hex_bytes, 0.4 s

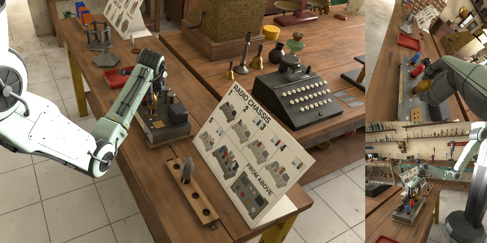R -70 725 972, 1 100 -1, 10 1 100, 32, tips 19 30 148, 30 82 150, 7 82 150, -13 51 67. Base. Camera 1683, 5 65 76, 100 -7 0

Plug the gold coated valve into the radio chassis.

805800834800800800D99800800800800800800800800800800800800800800800
